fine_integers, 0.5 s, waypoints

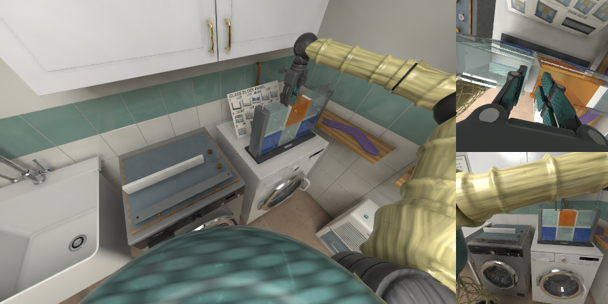R 787 -412 1189, 0 0 -100, 37 -93 0, 30. Base. Head -8 48. Camera 128 -12 1589, 66 -9 -75, -14 -99 0
78716,-41205,118861,-30832,-5877,-74,2983,0,0,0,-1409,8413

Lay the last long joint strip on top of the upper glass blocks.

77778,-36527,123537,-30236,-8241,-32,2980,0,1,0,-1410,8400
